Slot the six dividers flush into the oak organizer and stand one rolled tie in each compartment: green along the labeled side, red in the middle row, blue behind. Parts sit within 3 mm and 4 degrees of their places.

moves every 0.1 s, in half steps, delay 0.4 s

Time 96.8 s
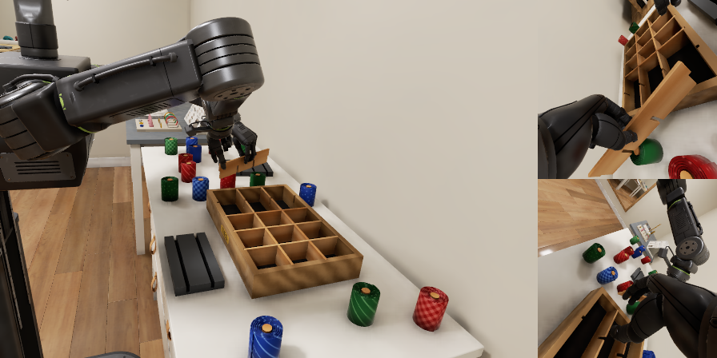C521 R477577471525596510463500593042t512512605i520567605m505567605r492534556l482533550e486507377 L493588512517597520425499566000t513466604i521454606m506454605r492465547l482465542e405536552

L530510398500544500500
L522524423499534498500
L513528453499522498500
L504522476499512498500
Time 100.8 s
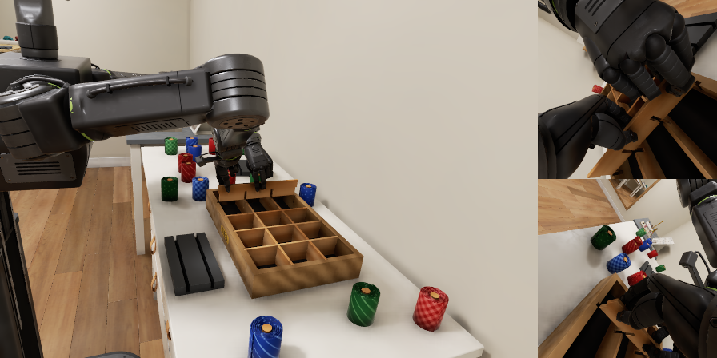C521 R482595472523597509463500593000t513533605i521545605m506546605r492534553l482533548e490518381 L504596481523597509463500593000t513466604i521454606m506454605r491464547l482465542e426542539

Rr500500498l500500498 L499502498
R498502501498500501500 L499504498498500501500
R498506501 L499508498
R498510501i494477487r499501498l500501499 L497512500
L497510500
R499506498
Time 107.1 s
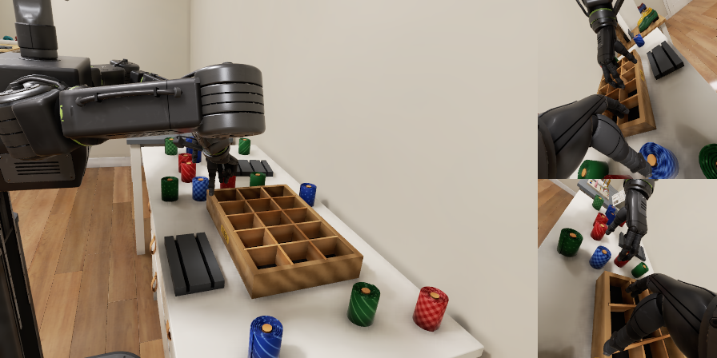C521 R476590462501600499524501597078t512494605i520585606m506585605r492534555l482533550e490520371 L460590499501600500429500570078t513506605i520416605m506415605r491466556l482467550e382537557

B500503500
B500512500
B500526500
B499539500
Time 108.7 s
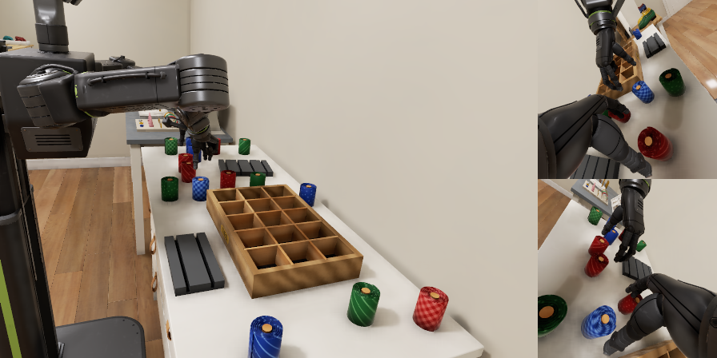C521 R458590507500600500525500597078t512494605i520585606m506585605r492534555l482533550e473521413 L441590543500600499428501570078t513506605i520416605m506415605r491466556l482467550e365537599

hold
hold
hold
hold
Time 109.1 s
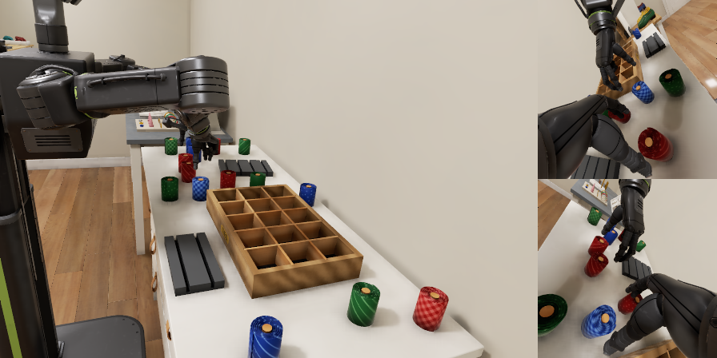C521 R459590506500600500525500597078t512494605i520585606m506585605r492534555l482533550e473521415 L442590542500600500428500570078t513506605i520416605m506415605r491466556l482467550e364537600

R499526496t500502500i500499500m500496501 L501526494t500498500i500503500m500503500
R499554496t500504500i500493500m500494501 L502554496t500495500i500505500m500505500
R500578497i500491500m500495500 L500578497i500505500
R500582497t500503500i500497500m500496500 L499584498t500496500i500505500m500505500
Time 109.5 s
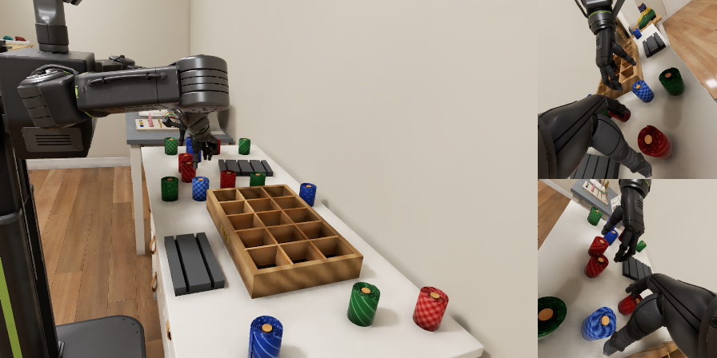C521 R458590506500600500525500597078t512494605i520585606m506585605r492534555l482533550e473521415 L441590542500600499428500569078t513506605i520416605m506415605r491466556l482467550e364537600

R500568497t500503500i500497500m500496500 L499568498t500496500i500504500m500505500
R497546497t500503500 L497546497t500499500i500501500m500501500
R497524497t500503500 Lt500492500i500504500m500504500r500500499
R497510497t500502500i500501500m500498500 Lt500499500i500501500m500501500
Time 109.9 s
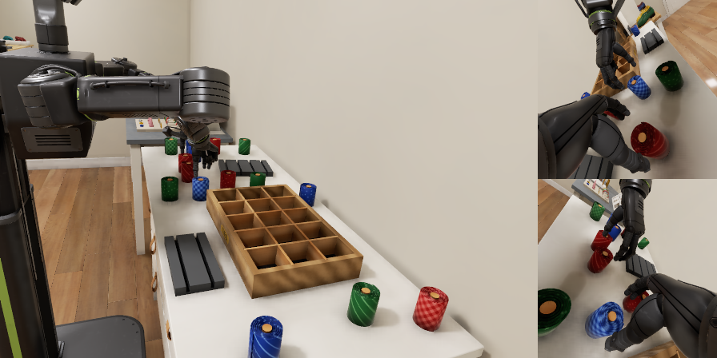C521 R459600506500600500525500597067t512499605i520577606m506579605r492534555l482533550e474529416 L442600542500600499428500569068t513501605i520422605m506420605r491466556l482467550e366541600

Rt501511500i500496500m500494499r500500498l500500499 L499502498t500494500i500503500m500504500
Rt501500500i500501500m500499500r500500501l501500500 Lt500501500i500499500m499500500
Rt500510500i500495500m500496499r500500499l500500499 Lm500499500
Rt500496499i500502499m500503500r500500501l500500501
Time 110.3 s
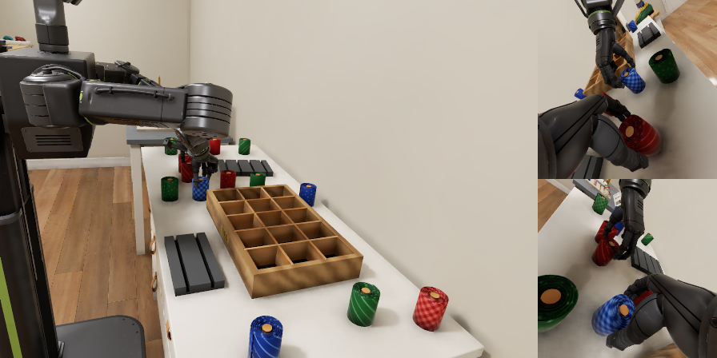C521 R459606506500600500525500597061t512502605i520576606m506576606r492534555l482533550e475534417 L442606542500600499428500570058t513496605i520425605m506425605r491466555l482467550e367543600

Rt499502499i500498499m500495500 Lt500497500i500505500m500505500
Rt500497499i500497499m500495500 Li500505500m500505500
Rt500499500i500495500m500495500 Lm500505500
Ri500494500 Lt500497500i500505500m500505500
Ri500494500m500501500 Lt500497500i500505500m500505500
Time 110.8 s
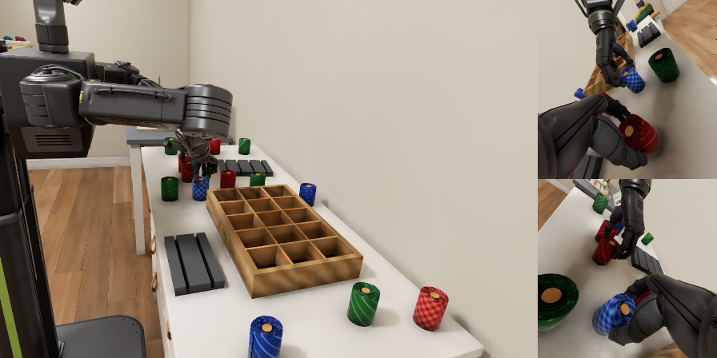C521 R459606506500600500525500597051t513509605i520573606m506572605r492534555l482533550e475534416 L442606542500600499428500570059t513496605i520425605m505424605r491467555l482467550e367543600

Rt500501500i500500501m499500500 Lt500497500i499500500m500505500
Rt501512500i500496500m500495499r500500499l501500499 Lt500496500i500502500m500502500
Rt501523497i499491499m500490498r500500497l501500498 Lt501485498i499507499m500506498r500499498l500500499
Rt502529495i499486498m500487497 Lt501475496i499513499m500511497r500500497l500500498
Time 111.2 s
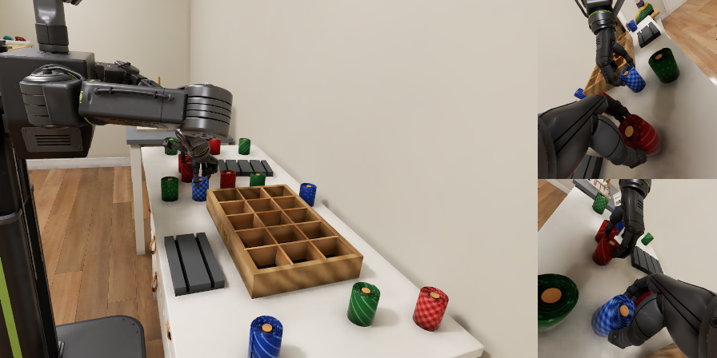C521 R459606506500600500525500597051t513505604i520569605m506568605r492534556l482533550e475534416 L442606542500600499428500570050t513493605i520430605m505431605r491467555l482467550e367543600

Rl501500498 Lt502473495i499513498m500512497
R499486498t502528494i498484497m499485496r500500498l501500498 L499486498t501472494i499516498m500515497r500500498l501500498
R499462498r500500498e497466503 L499464498t502472494r500500498l501499498
R500428497r500500498l500500498e493440495 L499434498m499515496r500500498
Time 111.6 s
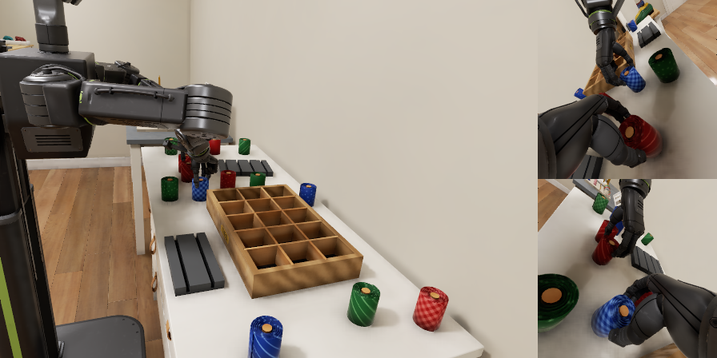C521 R459606506500600500525500597047t513508604i520568605m505567605r492534554l482533549e475534416 L442606542500600500428500570047t513492605i520431605m505432605r491466554l482467549e367543600

R501398494500502500500e489420486 L499406496500498500500r500500498l500500498
R516388482m501487497r500500498l500500498e482416465 L510394484500494500500
R544396462500504500500e476428442 L529394463500490500500m500514496r500500498l500500498
R573422441500504500500e471448420 L553416439500488500500
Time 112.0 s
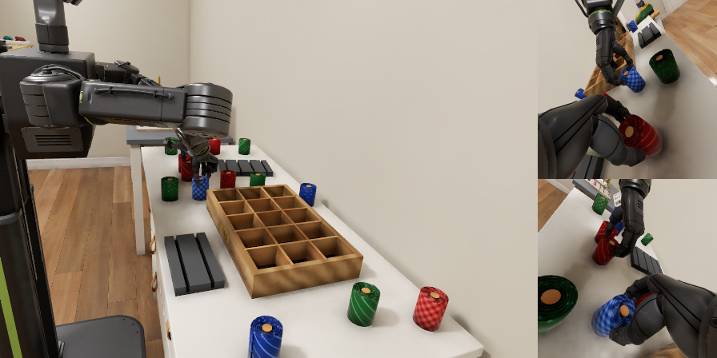C521 R459603506500600500525500597046t513509604i520568605m504566605r492534552l483533547e474530416 L442603542500600500428500569046t513491605i521432605m506433606r492466551l483467546e366542600

R596454422500506500500r500501498l500501499e470474409 L572446418500488500500
R609478412500506500500e470496409 L585474405500488500500e634480466
R613492408500506500500e471510413 L591488400500486500500r500499499l500499499
R613496408500506500500e472518425 L592496397502486499500
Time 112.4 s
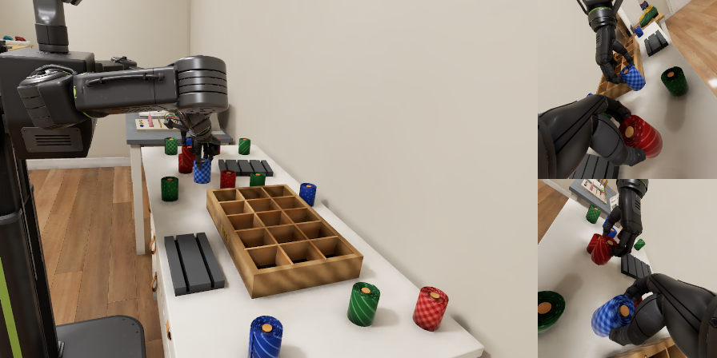C521 R463587503500600500526500596046t513509604i520568605m505566605r492533550l482533545e471518408 L444587539500600499426501567046t513491605i520432606m505433605r492466549l482467544e371536599

R612498406500506500500r500501499l500501499e474522433 L590498396500486497500
R612498406500506500500 L590500396500486497500
R612498406499506498500 L592500397499486498500r500499499
R613498408499506498500 L592500397499486498500
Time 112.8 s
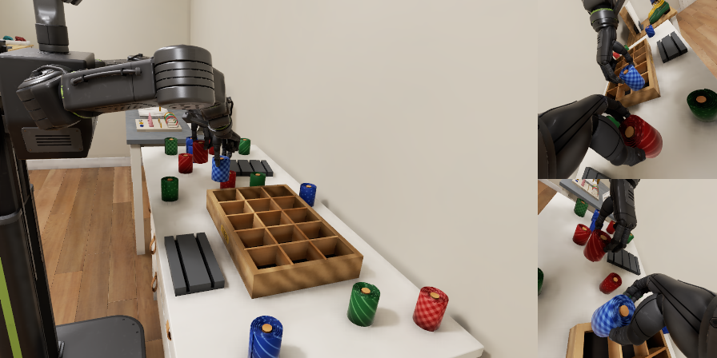C521 R480583489500600500529500596046t513509604i520568605m505566605r492534548l482534544e466518394 L458583525499600500421499561046t513491605i520432606m505433605r492466548l482466543e392533593

R612498409499506498500 L593500399500486497500
R612500409500506500500 L593498399500486497500
R612498409500506500500e501524494 L592498397500486497500e583502386
R612498409499506498500e508520506 L592500397500486497500e573502381
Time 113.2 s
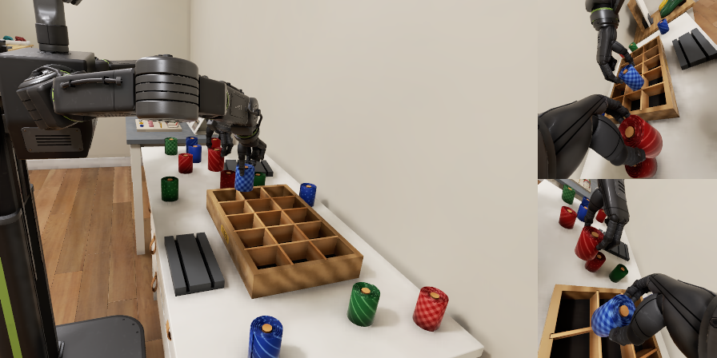C521 R499583475500600500532500595046t513509604i520568605m505566605r492535547l482535543e463523385 L473583509499600500417499555046t513491605i520432606m505433605r492465547l482465543e412533580

R612498409500506497500e514518517 L591500400500486497500e568502375
R609500412500506497500e520520528 L588504402500486497500e559508372
R605506417499506498500 L583510409500488497500e549514370
R585520433499506498500 L566522426499490496500e535526391
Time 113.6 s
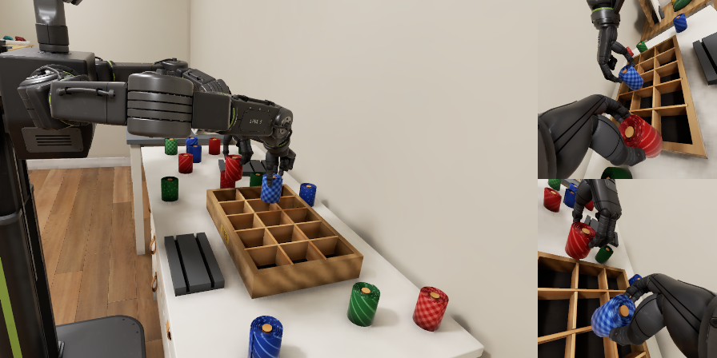C521 R517583460499600500536500593046t513509604i520568605m505566605r492535547l482535543e462527383 L489582492499600500413499549046t513491605i520432606m505433605r492465547l482465543e427533563

R556536455 L543536452
R529538476 L522538477499496496500e510548456
R509524492
R502510499 L500514500
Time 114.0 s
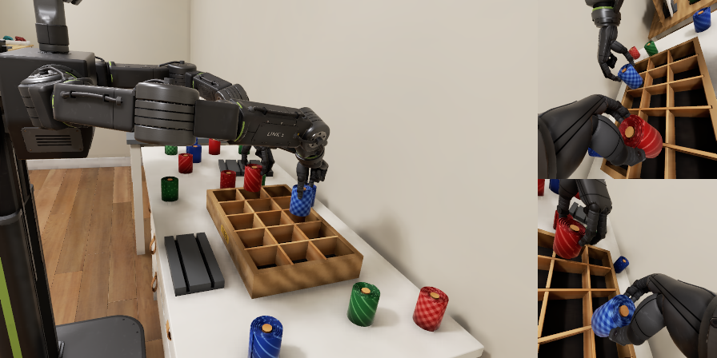C521 R533583447499600501538499592046t513509604i520568605m505566605r492535547l482535543e464529386 L502583478498600501410498543046t513491605i520432606m505433605r492465547l482465543e434534547

hold
hold
hold
hold
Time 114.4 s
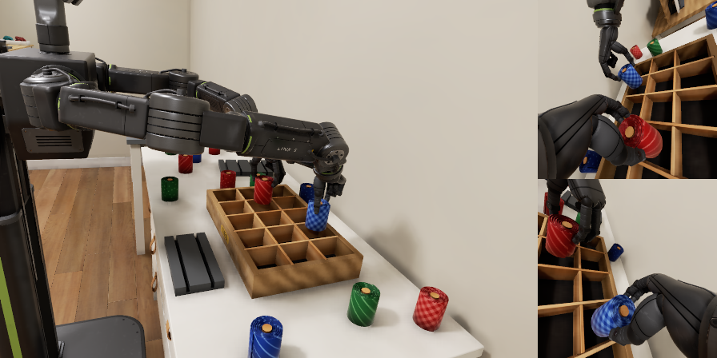C521 R541589441499600501540499592046t513509604i520568605m505566605r492535547l482535543e467533390 L508588472499600500408499540046t513491605i520432606m505433605r492465547l482465543e436540538

hold
R495496504
R495494507 L495496504
hold
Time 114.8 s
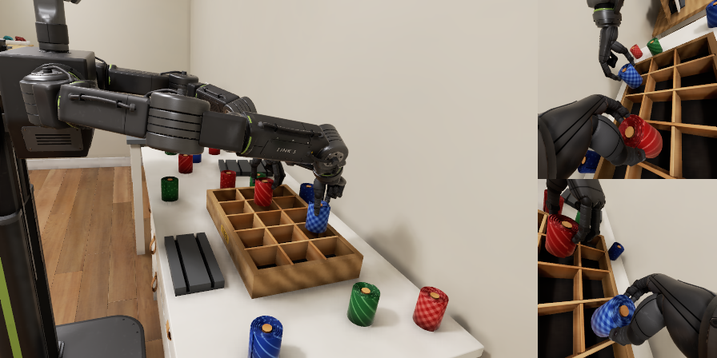C521 R542589441500600501540500592046t513509604i520568605m505566605r492535547l482535543e467533390 L508589472500600500408500540046t513491605i520432606m505433605r492465547l482465543e436541538

L495498504
hold
hold
hold
R497518503 L498516501
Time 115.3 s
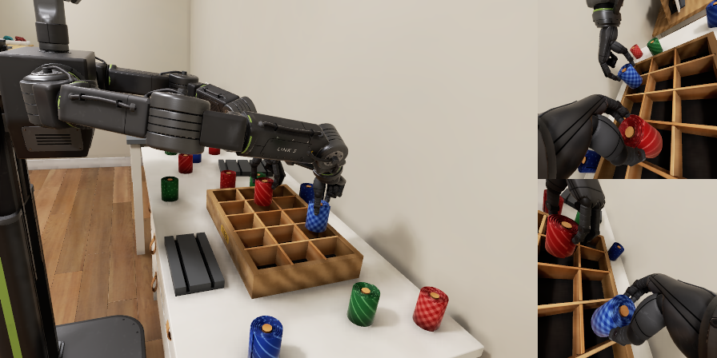C521 R541589442500600500540500592046t513509604i520568605m505566605r492535547l482535543e467533390 L508589472500600500408500540046t513491605i520432606m505433605r492465547l482465543e436541538

R497536503 L500536500
R497554503 L500554500
R497560503 L500560500
R497554503 L497554500
R497546503 L496546501e497542490
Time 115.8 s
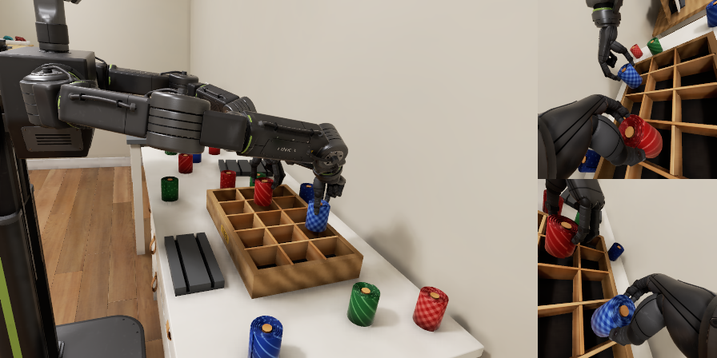C521 R541589442500600500540500592046t513509604i520568605m505566605r492535547l482535543e467533390 L508590472500600500408500540046t513491605i520432606m505433605r492465547l482465543e436541539

R496532501 L496532501e497540490
R496522501 L496522501e498530491
R496510501 L497512503e501516492
hold
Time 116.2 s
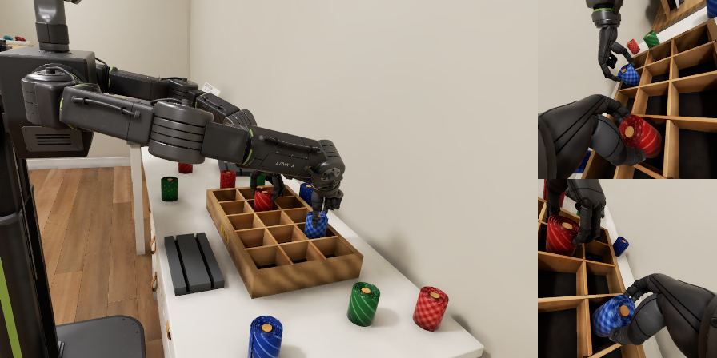C521 R542600442500600500540500592046t513509604i520568605m505566605r492535547l482535543e468539392 L508600472500600500408500540046t513491605i520432606m505433605r492465547l482465543e436548537

hold
hold
hold
hold
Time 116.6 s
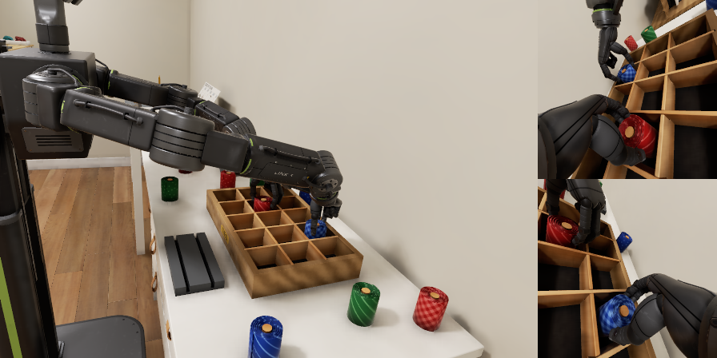C521 R542604442500600501540500592046t513509604i520568605m505566605r492535547l482535543e468541392 L508604472500600500408500540046t513491605i520432605m505433605r492465547l482465543e435551537

Rt502522497i499488499m500490498r499501500 L497498500t501478496i498512498m500511497r500499500
Rt501507500i500496500m500496500r500501500 Lt500492500i499504500m500504500
R497496500t500499500i500501500m500501500r500499500 Lt500501500i500499500m500499500r500501500
Rt500499500m500501500r500499500 Lt500501500i501498500r500501500
Rt500499500i499502500m500502500 Lt500501500i501498500m500498500
Rt500498500i500502500m500502500 Lt500501500i500498500m500498500
R497498503t500495500i500506500m500506500r500500501l500500501 Lt500505500i500495500m500494500r500500501l500500501
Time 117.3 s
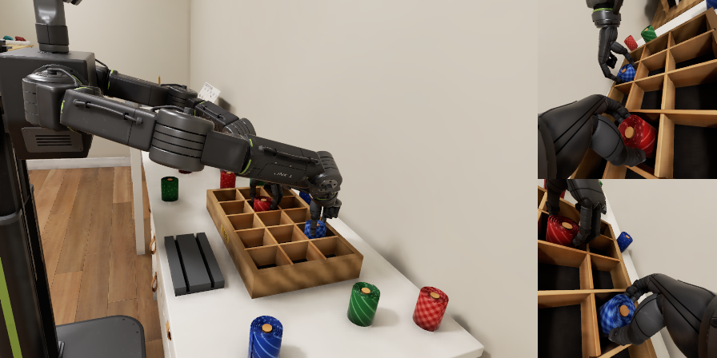C521 R541604442500600500540500592049t513507605i521569605m505567605r492535547l482535543e468541393 L508604472500600500408500540049t512493605i520431606m505432606r492465547l482465543e435551536

Rt500492500i500510500m500510500l500499503 Lt500508500i499491500m500490500r500502502l501502502
Rt500495500i500507500r500499505 Lt500506500r500501505l500501504
Rr500499504l501499505 Lr500501504l500501503
Lt500499500
R496484501t500496500i500504500m500506500r500500502l500499503 L497484503t500503500i500495500m500493500r500500502l500500501
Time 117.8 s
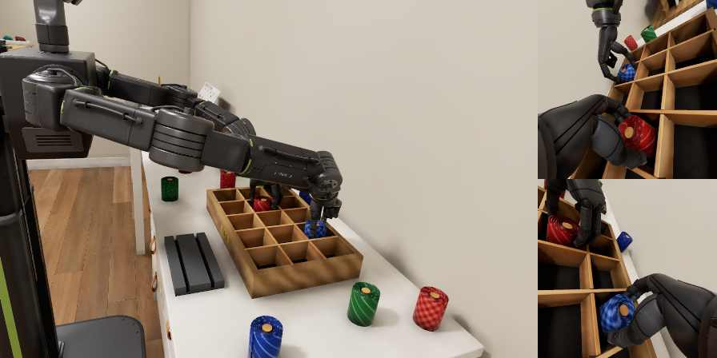C521 R541604442500600500540500592057t513503605i520574605m505572605r492535548l482535544e468541393 L508604472500600500408500540056t512496605i521427606m505428606r492465548l482466543e435551536

R496460501m500507500r500500502 L497460503m500492500l500500501
R487436513t500497500l500500501e497466490 L491436518m500492499r500500502l500500501
R468420534499496498500m500501500r500500502 L481420544m500499500r500500503l501500503
R443428559500494500500m500499500 L469428579
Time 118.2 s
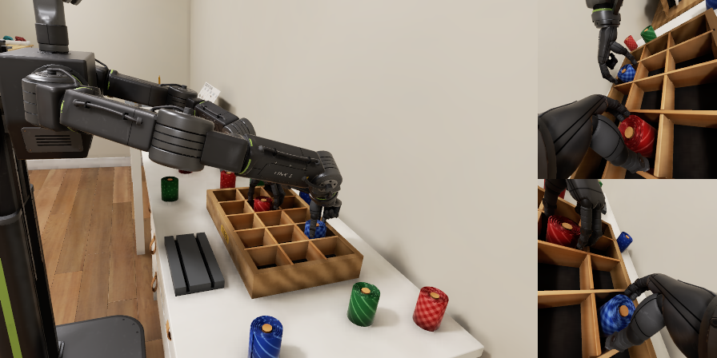C521 R541604442500600500540500592066t513499605i520579605m505578605r492534552l482533548e468541393 L508604472500600500408500540066t512501605i520422606m505423605r492467552l482467547e435551536

R421450587500492500500e491460486 L457452609i500501500m500502500e469476608
R409474600500492500500e497468497 L451476630e455488619
R402490611500490500500e501470507 L449492640m500501500e442494622
R399496610501490502500e505472516 L447498644e432496620
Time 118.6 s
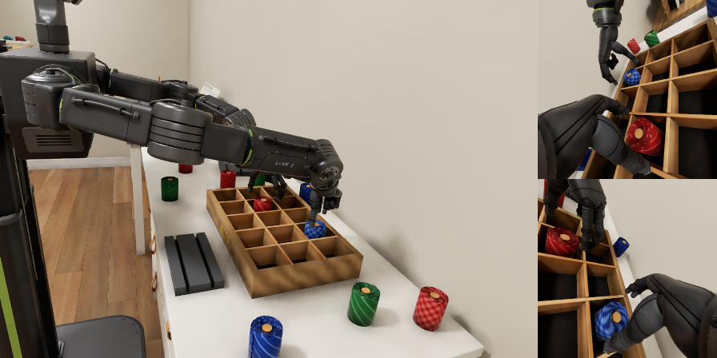C521 R539594445500600500539500592075t513496605i520583605m505584605r492534554l482533550e467534389 L507594476501600500408500540075t512504605i520417606m505415605r492467555l482467549e434546544

R397498612501490502500 L444498643
R396498610501492502500 L444500643
R397498612501492502500 L444498643
R397498612500492500500e519468555 L447500644
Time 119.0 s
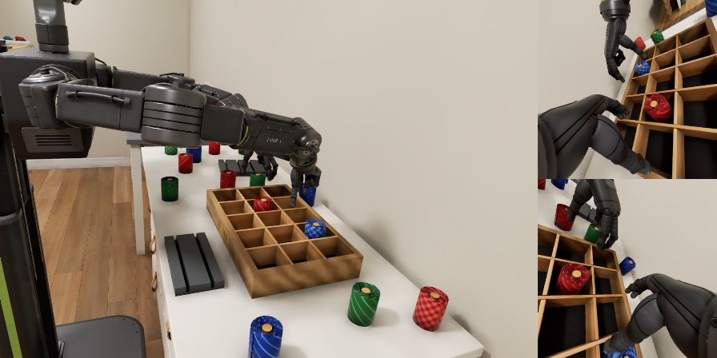C521 R525590460501600500535500594075t513495605i520583605m505583605r492534555l482533550e466529389 L500590496501600500408501540074t512504605i520418606m505417605r492467556l483467550e426544564

R397498612500490500500e521464570 L447500644
R397498612500490500500e520462579 L447500644
R397498612501490502500e519466590 L446500642
R397498612501492502500 L446500642
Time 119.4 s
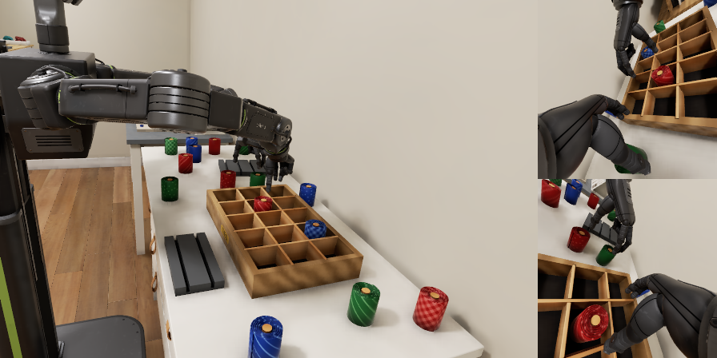C521 R509590478500600500531500595075t513495605i520583605m505583605r492534555l482533550e468524395 L492590518501600500408501540074t512504605i520418606m505417605r492467556l483467550e412544580

R399498610501492502500 L446500642
R398500609501492502500 L446500642
R398500609502492499500 L447500641
R398500609502490499500e500490611 L447500641e425492525
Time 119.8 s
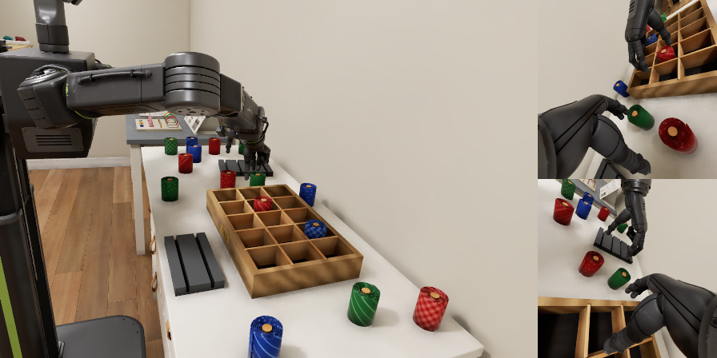C521 R493590496500600500526500597075t513495605i520583605m505583605r492534555l482533550e471518408 L483590541501600500408501540074t512504605i520418606m505417605r492467556l483467550e396544591

R398498609502490499500e494494616 L449498640
R399498608501492502500e488498615 L449498640501500502500
R399498608501492502500e482506615 L449498640
R401498609501492502500e475510615 L447498638
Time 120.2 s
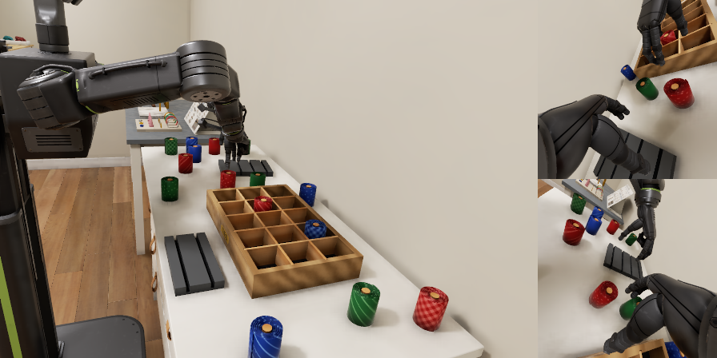C521 R480590512500600500522500598075t513495605i520583605m505583605r492534555l482533550e472515421 L476590561501600500408501540074t512504605i520418606m505417605r492467556l483467550e384544596

R401498609503490500500e468512616 L447498638
R399498608503492500500e462520616 L447498638
R399500608502492499500e463542607 L449496640
R402506605502492499500e467576599 L449506634
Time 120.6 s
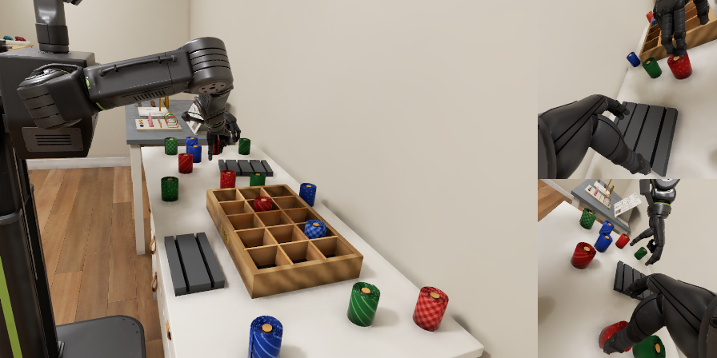C521 R464590530500600499517501599075t513495605i520583605m505583605r492534555l482533550e470514439 L468590584500600500408500540074t512504605i520418606m505417605r492467556l483467550e373542599

R409520597502492499500e468602588 L451518627
R428536576503492500500e471610570 L461536601
R454554548e480608542 L475552564e519516495
R478552520e488586520 L487552529e520524496
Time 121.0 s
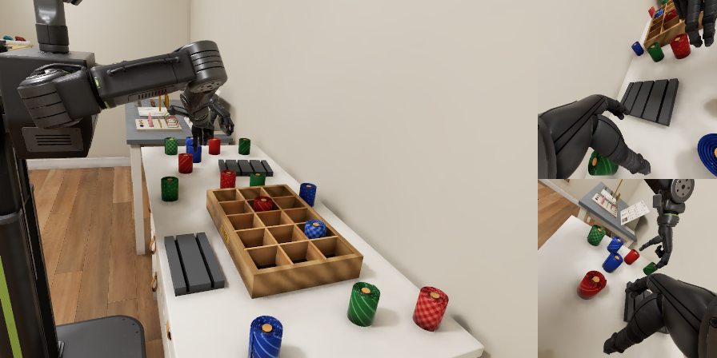C521 R448590548500600499512501599075t513495605i520583605m505583605r492534555l482533550e465517458 L459590607500600500409500540074t512504605i520418606m505417605r492467556l483467550e368542600

R493536503e495556507 Le513514497
hold
L497504497
R499500498
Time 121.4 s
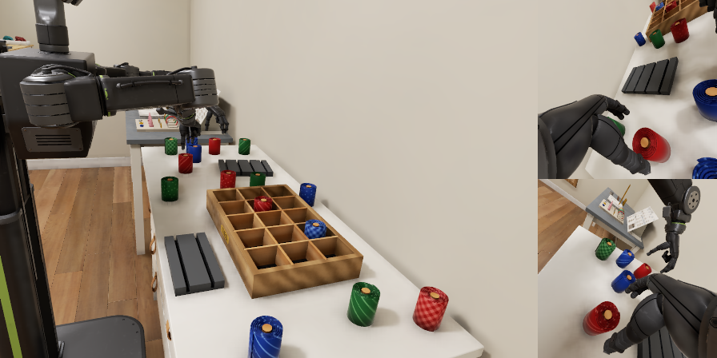C521 R435595562500600499508501600075t513495605i520583605m505583605r492534555l482533550e460533470 L453595625500600499409500540074t512504605i520418606m505417605r492467556l483467550e369544599

hold
hold
hold
R501498494 L501496494
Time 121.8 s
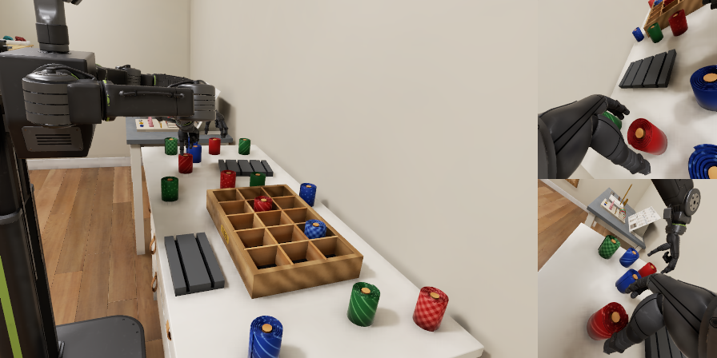C521 R434599563500600500508500600075t513495605i520583605m505583605r492534555l482533550e460539470 L452599627500600500409500540074t512504605i520418606m505417605r492467556l483467550e370546599

R501500492 L501496492
L501496492
hold
hold
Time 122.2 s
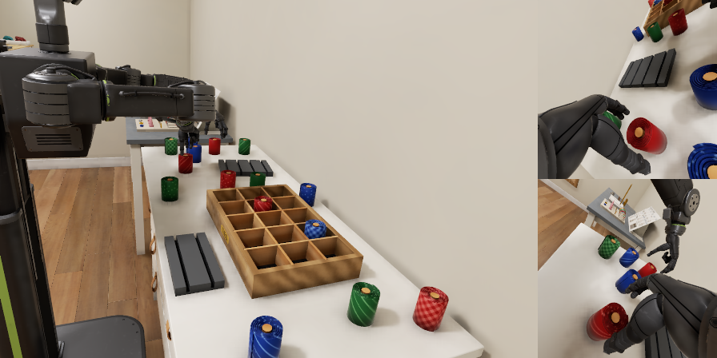C521 R434599563500600500508500600075t513495605i520583605m505583605r492534555l482533550e460539470 L452600627500600500408500540074t512504605i520418606m505417605r492467556l483467550e370546599

L499498496
hold
hold
R499518496t500505500i500496500m500495500e499526498 L499518496t500496500i500504500m500505500
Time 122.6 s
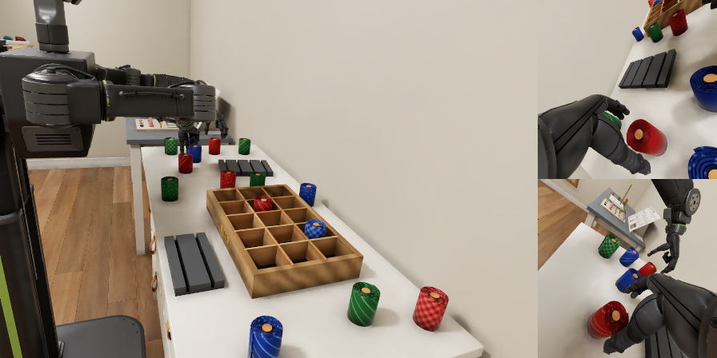C521 R434599562500600500508500600075t513495605i520583605m505583605r492534555l482533550e460540470 L453599626500600500408500540074t512504605i520418606m505417605r492467556l483467550e370546599

R501538494e497546497 L501536494
R501542494i500496500m500495500e496558495 L501540494t500496500
R500532497t500504500i500496500m500496500e495548497 L500530497500502500500t500496500i500503500m500503500
Rt500506500 L497516497i500501500r500500499
R497508497t500501500i500499500 L497506497t501488500i500505500m500507499r500500498l500500498
Rt500506500i499497500m500496499 Lt500501500i500499500m500501500r499500500l500501500
